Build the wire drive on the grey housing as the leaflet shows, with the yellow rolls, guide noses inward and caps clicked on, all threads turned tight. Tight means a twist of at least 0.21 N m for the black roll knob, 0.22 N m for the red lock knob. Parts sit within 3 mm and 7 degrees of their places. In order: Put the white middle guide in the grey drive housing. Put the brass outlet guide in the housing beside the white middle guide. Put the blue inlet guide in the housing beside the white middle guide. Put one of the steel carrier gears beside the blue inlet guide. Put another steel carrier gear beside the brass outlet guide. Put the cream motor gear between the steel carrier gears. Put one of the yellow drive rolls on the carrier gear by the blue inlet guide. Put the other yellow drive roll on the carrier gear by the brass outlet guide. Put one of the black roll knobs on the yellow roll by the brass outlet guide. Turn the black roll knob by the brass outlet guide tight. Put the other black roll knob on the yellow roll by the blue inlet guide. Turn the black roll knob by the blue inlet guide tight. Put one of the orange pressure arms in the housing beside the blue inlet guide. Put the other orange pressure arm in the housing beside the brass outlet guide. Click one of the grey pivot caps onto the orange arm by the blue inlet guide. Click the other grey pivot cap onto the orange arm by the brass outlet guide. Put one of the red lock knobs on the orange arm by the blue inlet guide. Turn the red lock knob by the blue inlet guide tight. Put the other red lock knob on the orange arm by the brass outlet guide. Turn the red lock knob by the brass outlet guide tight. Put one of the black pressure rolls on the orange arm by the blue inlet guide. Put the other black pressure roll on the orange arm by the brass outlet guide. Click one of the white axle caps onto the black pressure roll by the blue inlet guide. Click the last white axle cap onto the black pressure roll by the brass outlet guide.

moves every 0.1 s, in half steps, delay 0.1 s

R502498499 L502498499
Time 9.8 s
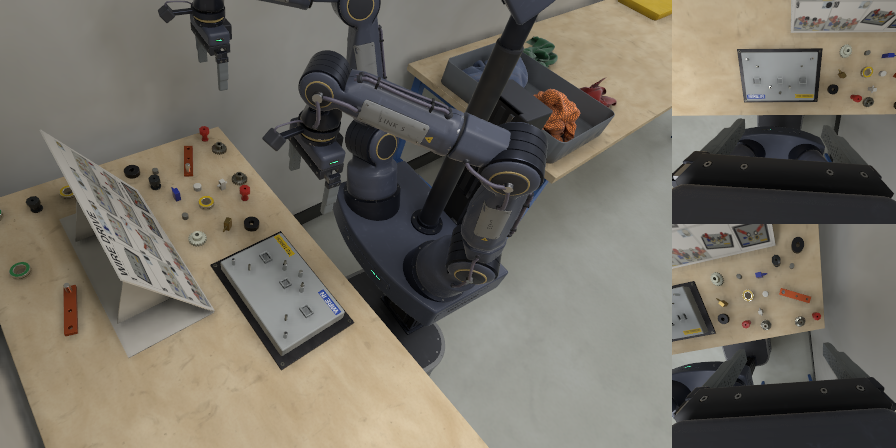C550 R448664490500600500448500585110e526614501 L508658400500600500447500585110e583612382

R504494499 L502494499
R504482499e500484500 L502484499e500484500
R502466501e500466500 L504468501e500466500
R502450501e498454499 L504452501e500454500
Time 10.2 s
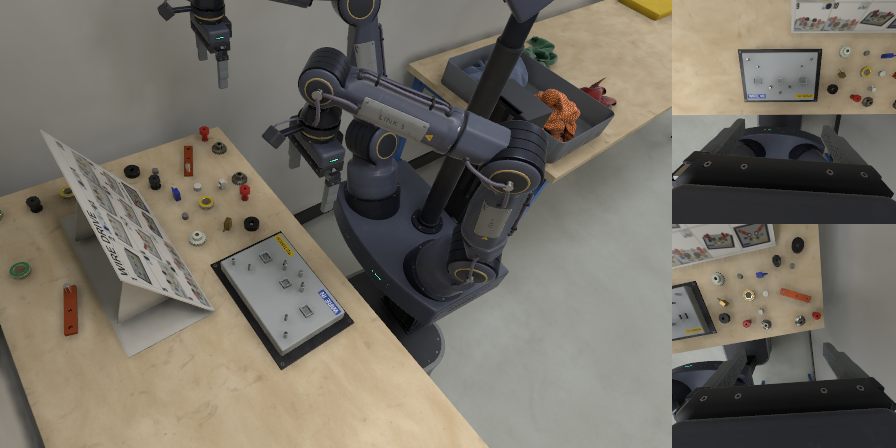C550 R449661490500600500447500585110e526613501 L508656400500600500447500585110e583611382

R502442499e499454498 L504442501e498454501
R502444499e499456498 L502444499e498456501
R502452499e498456499 L502454499e500456500
R504456499e500456500 L504456499e500456500
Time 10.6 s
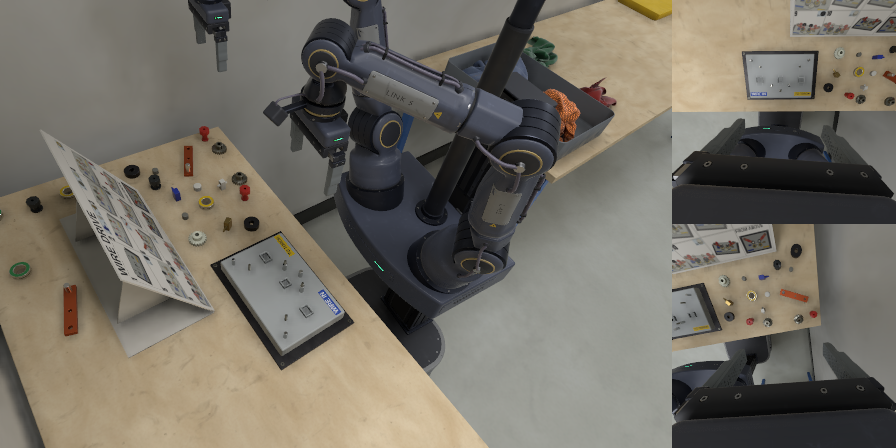C550 R448650490500600500447500585110e525604500 L508645400500600500448500585110e583602382

R504456501e500456500 L504456499e500456500
R504456501e500456500 L504454499e500456500
R502454499e500454500 L502456499e500456500
R502460499e500456500 L502462501e501456498
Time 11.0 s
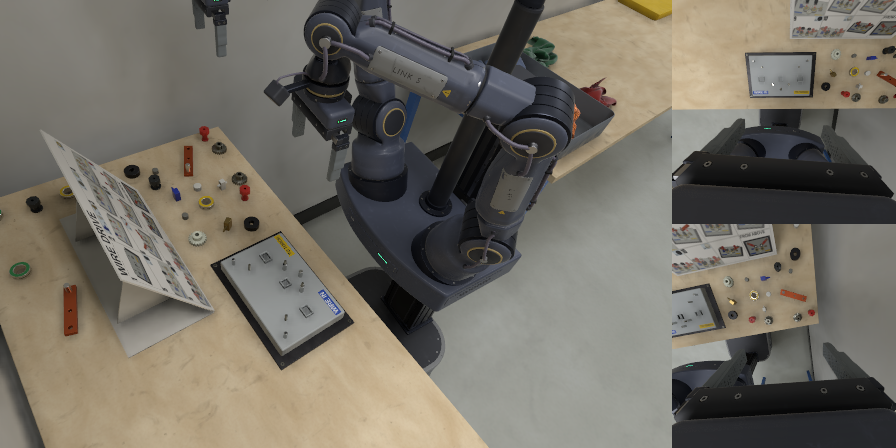C550 R448641490500600500447500585110e525595501 L508636400500600500447500585110e583593382

R502476499e502464501 L504476501e501464498
R504490501 L504490499
hold
hold
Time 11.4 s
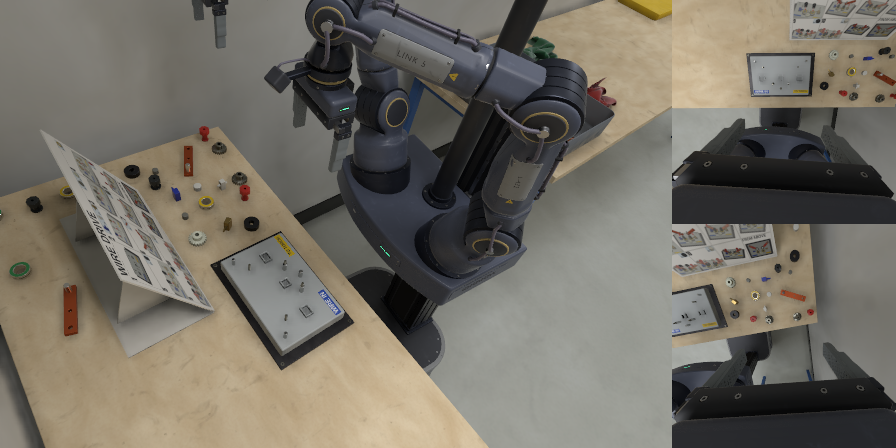C550 R448637490500600500447500585110e526587501 L508632400500600500447500585110e583585382

hold
hold
R506512493500500500460 L512508493
R505534487500498500460 L525520484
R508566477500496500460 L545540468
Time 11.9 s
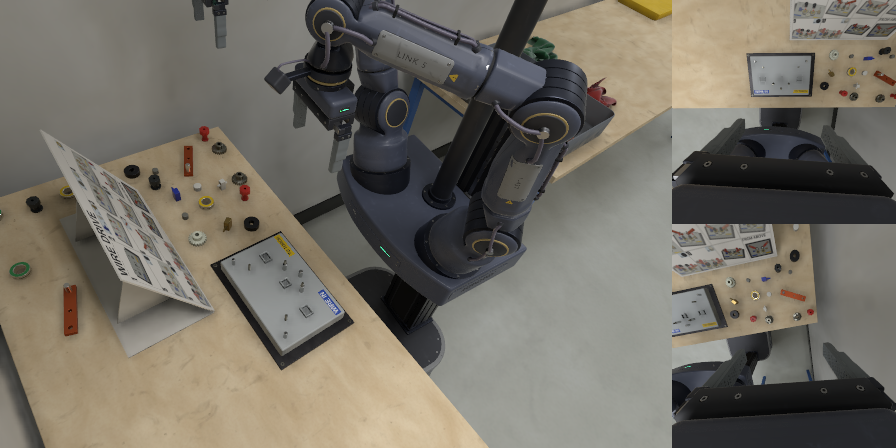C550 R449638489500600500448500585110e526588501 L509633400500600500448500585110e584586382

R512592470499494502460 L564556455
R513612464499492502460 L578572446
R514618462499492502460 L583576443
R514624460500492500466 L584578441
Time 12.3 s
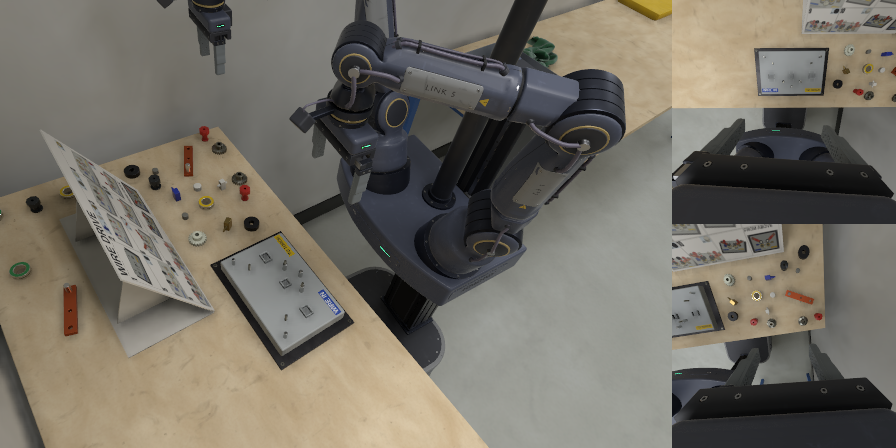C550 R450656484500600500444500583066e526588501 L520644391500600500447500585110e597585376

R514622462500492500500 L584576441
R512626462500492500500 L586578440
R512622462499494502500 L584578441
R512622464499494502500 L584580439
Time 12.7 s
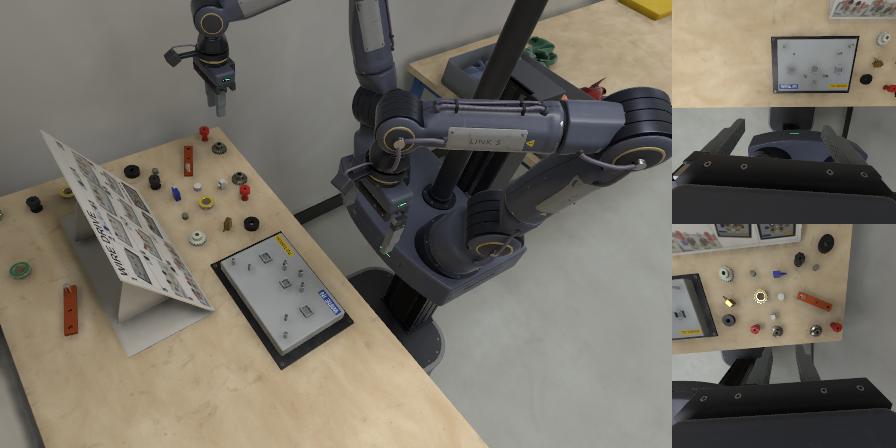C550 R452682476501600500440500580032e519589496 L537660379500600500447500585110e613586373

R510614470499494502500 L583576443
R509608480 L583576443
R508602486500496500500 L585580442
R504586491 L584578441
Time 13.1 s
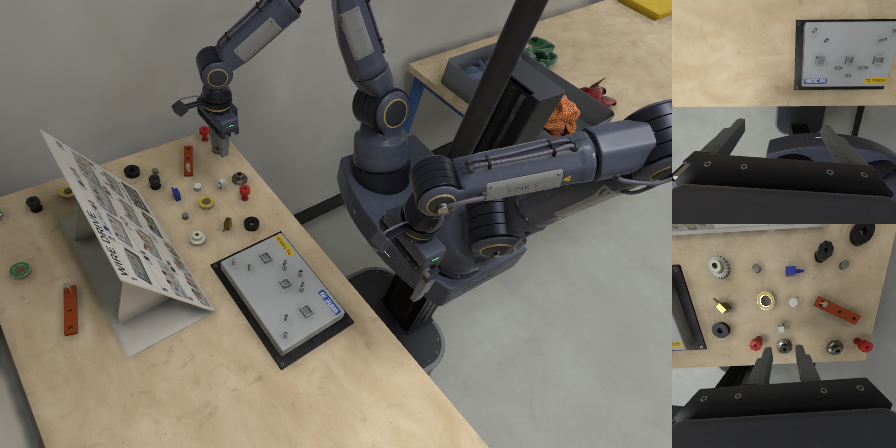C550 R454707469500600500436500577032e507594488 L553677367500600500448500585110e626589373

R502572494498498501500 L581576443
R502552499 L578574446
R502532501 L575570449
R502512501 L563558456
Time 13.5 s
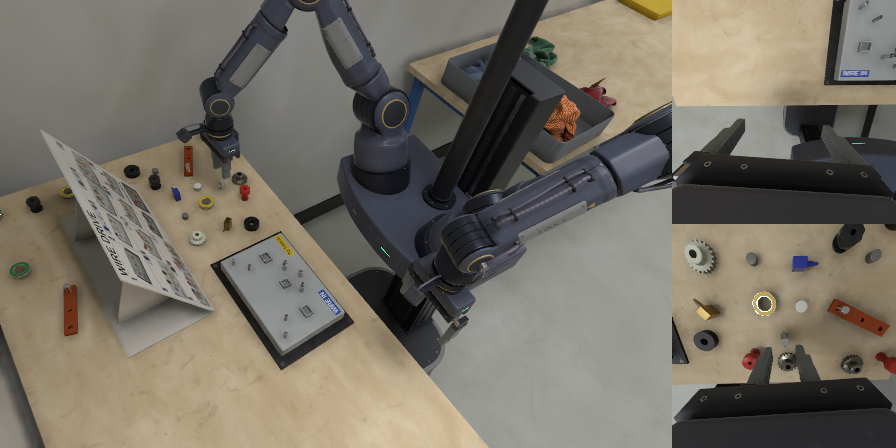C550 R454723468500600500435500576032e497601484 L570693355500600501448499585110e630589376

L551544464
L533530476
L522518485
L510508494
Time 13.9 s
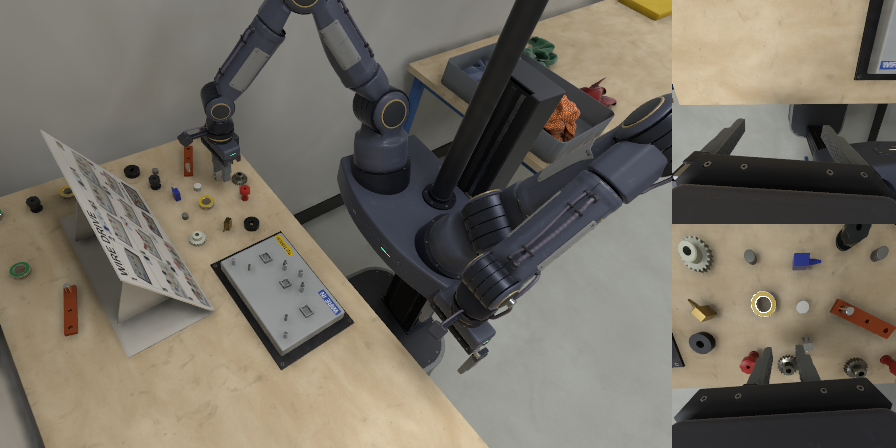C550 R454725468500600500435500576032e496601483 L580704347500600501448500585110e626588376

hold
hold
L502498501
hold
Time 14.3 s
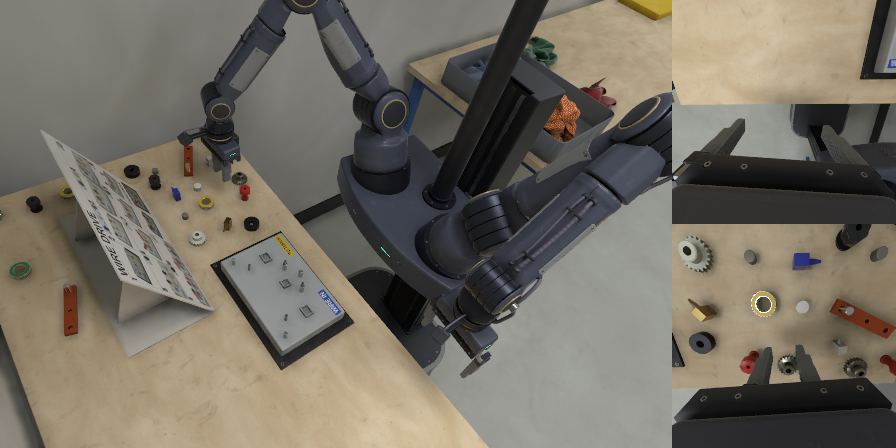C550 R454725468500600500435500576032e496601483 L581705346500600500448500585110e625588375

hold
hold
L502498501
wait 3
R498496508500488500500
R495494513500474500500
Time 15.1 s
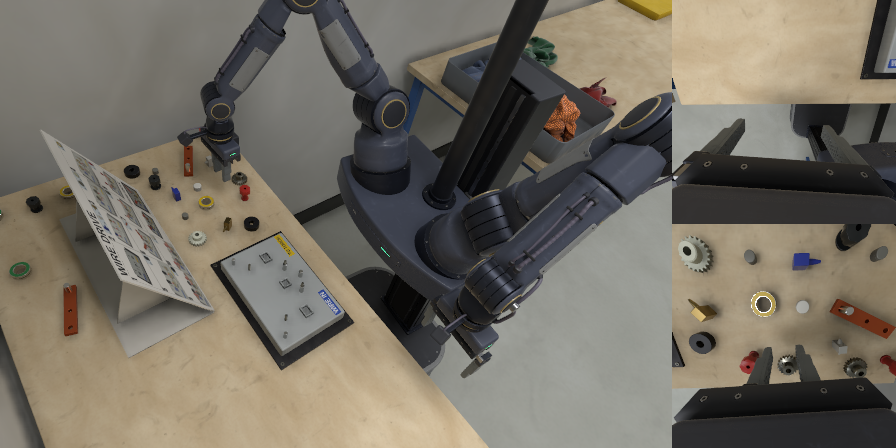C550 R454724468500600500435500576032e496601483 L581705346500600500447500585110e625588375

R490492524500454500500
R486492531500436500500
R482490537500424500500
R480488536500422500500
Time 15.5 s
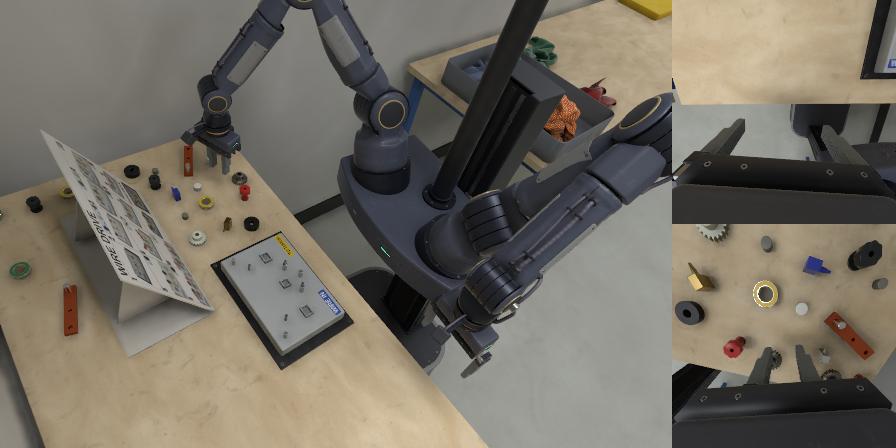C550 R452723473500600500412500547032e496602489 L581705346500600500448500585110e625588375

R480488536502424501500
R480488538502422501500
R480490536500420500500
R480488538500420500500
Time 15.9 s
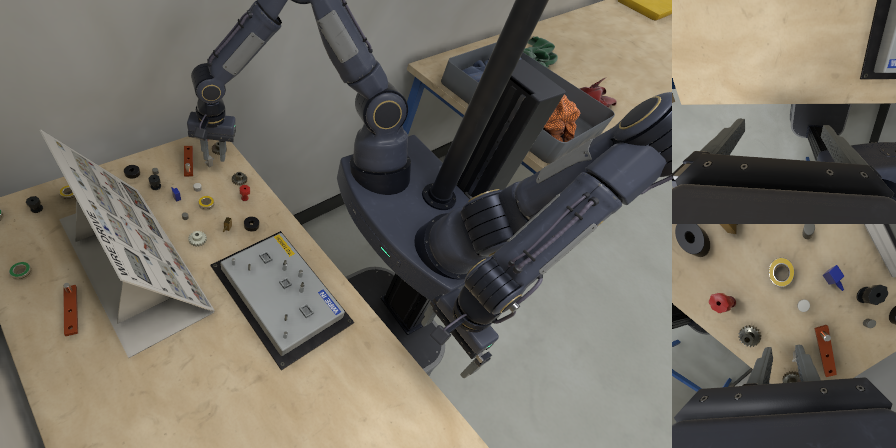C550 R447721481500600501400500494032e496603496 L581705346500600500447500585110e625588375

R482490537499422502500
R483492533499428502500
R487506526500444500500
R491520518500460500500
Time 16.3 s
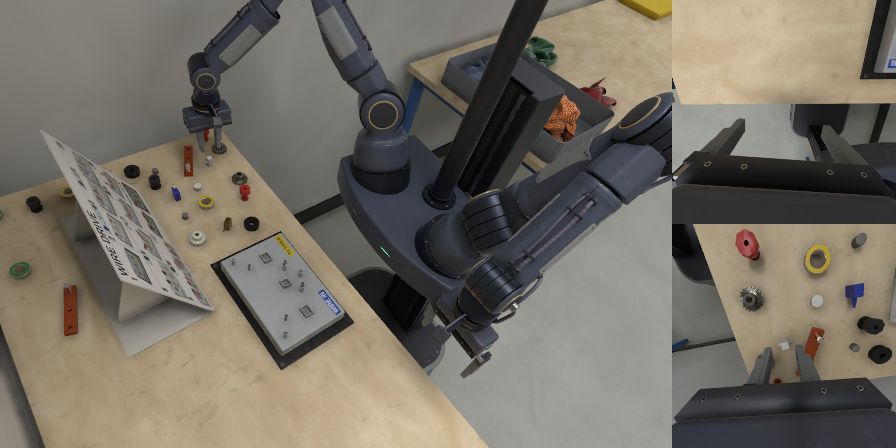C550 R443719488500600500417500444032e496605504 L581705346500600500447500585110e625588375

R497528512500478500500
R499522504
R502512501
R502504501
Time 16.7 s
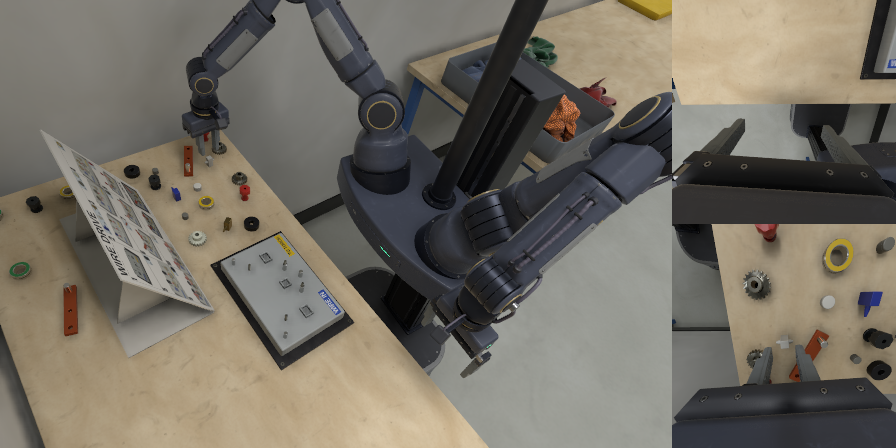C550 R442724489500600500426500433032e493608505 L581705346500600500447500585110e625588375

R502500501500500500500
hold
R502498501
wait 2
R502496501500512500500
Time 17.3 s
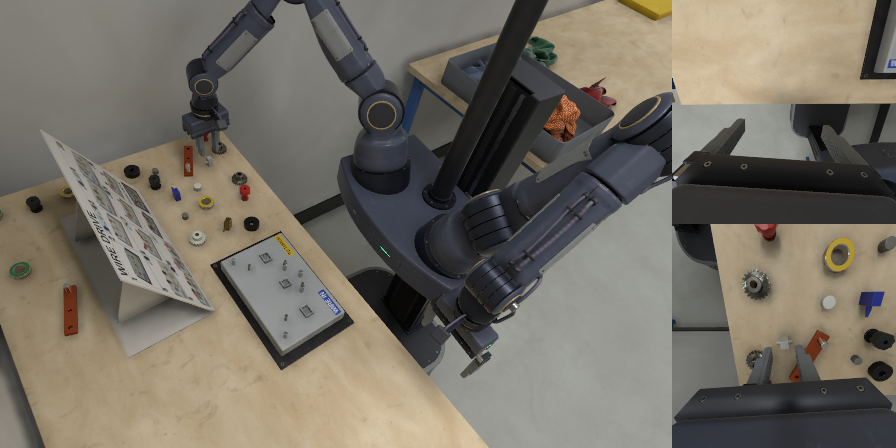C550 R442725490500600500426500433032e493609505 L581705346500600500447500585110e625588375

R502496501500526500500
R502494501500546500500
R502494501500562500500e502490476
R500492500500572500500
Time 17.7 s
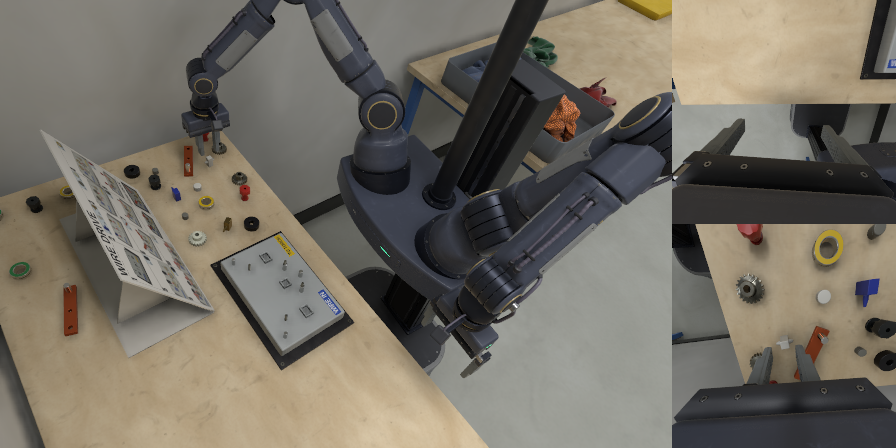C550 R442724490500600500415500448032e493608504 L581705346500600500447500585110e625588375

R500492500500574500500
R502492501500576500500
R502494501502576501500
R502494501502576501500
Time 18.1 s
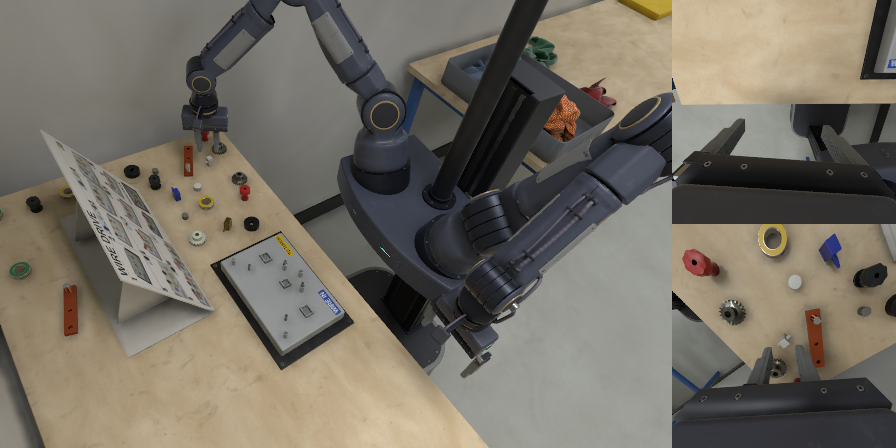C550 R442723489500600500400500497032e493606499 L581705346500600500447500585110e625588375

R502494501500574500500
R502492501500574500500
R502494501500572500500
R500498500500560500500
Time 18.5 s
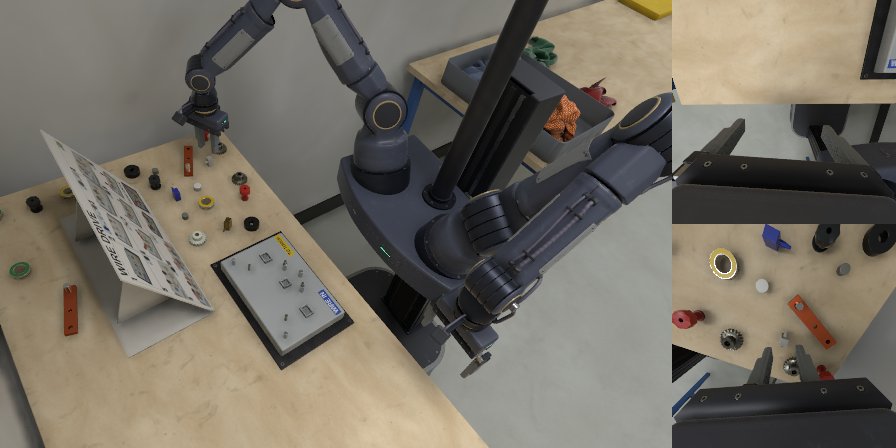C550 R442722489501600500413500549032e494605495 L581705346500600500447500585110e625588375

R501504502500544500500
R502510501500524500500
R504516501
R502512501
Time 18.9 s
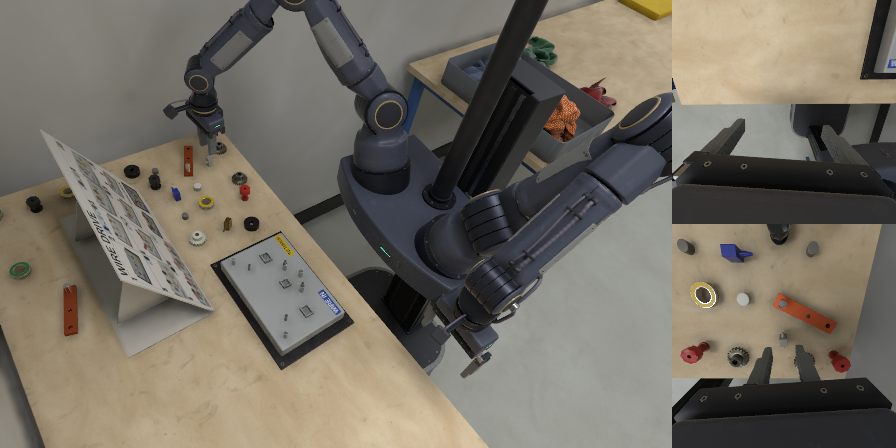C550 R442723490501600500434500575032e493605493 L581705346500600500447500585110e625588375

hold
R502498501499500502500
R502498501
hold
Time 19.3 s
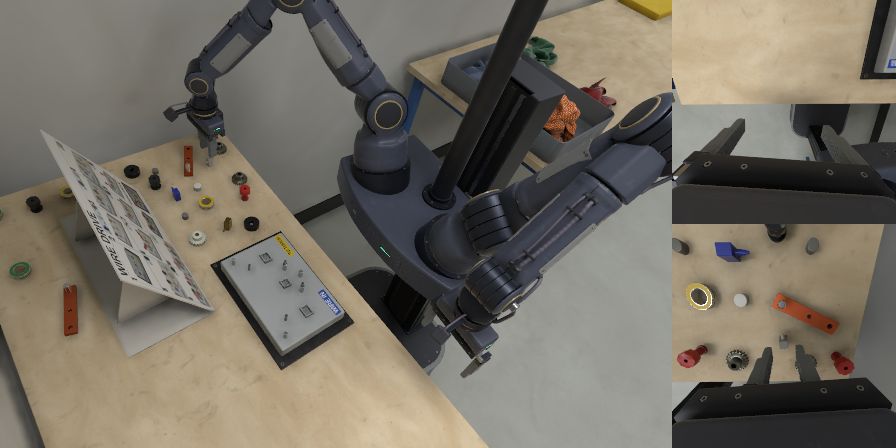C550 R442725490501600500434500575032e492606492 L581705346500600500447500585110e625588375

hold
R502510501
R502522499
R502534499
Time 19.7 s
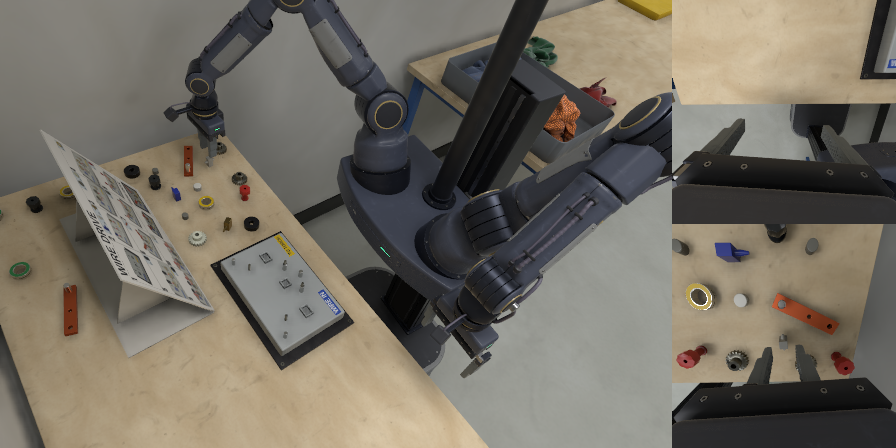C550 R442725490500600500434500575032e492606492 L581705346500600500447500585110e625588375

R502538499500498500500
R502530501
R501520502
R501508502
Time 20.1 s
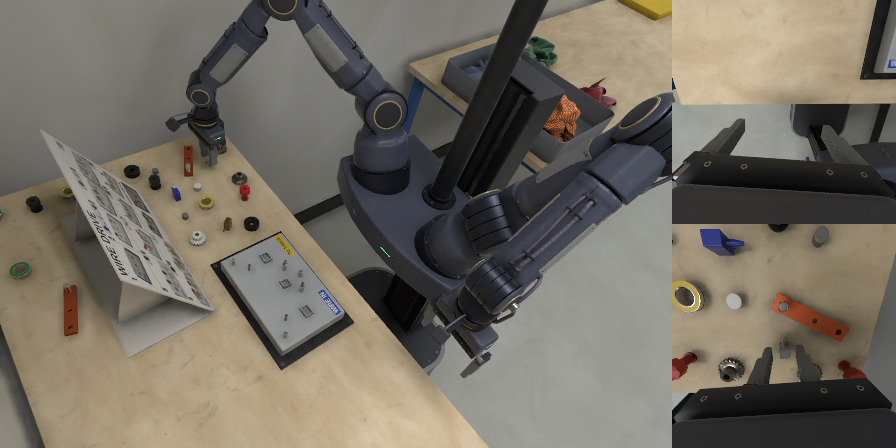C550 R442733489500600500433500575032e488610492 L581705346500600500447500585110e625588375

hold
hold
R502500501500500500468
hold
hold
